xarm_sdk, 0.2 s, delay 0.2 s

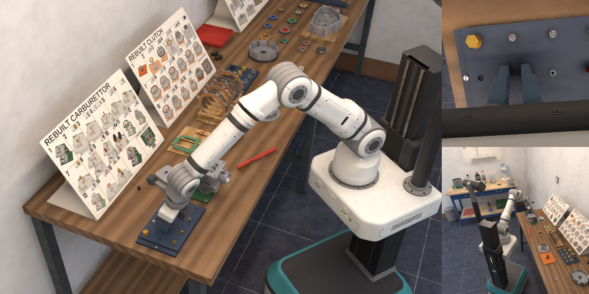R 698 -75 882, 18 -23 -96, -80 -60 0, 14. Base. Camera 1066 941 2119, -36 -66 -66, -88 47 0
arm.set_servo_cartesian([697.8, -75.2, 882.0, -179.9, -17.1, -52.8])
arm.set_gripper_position(111)
base.move(0.0, 0.0, 0.0)

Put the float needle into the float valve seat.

arm.set_servo_cartesian([698.0, -75.2, 882.0, -179.7, -17.5, -52.9])
arm.set_gripper_position(65)
base.move(0.1, 0.0, 0.0)
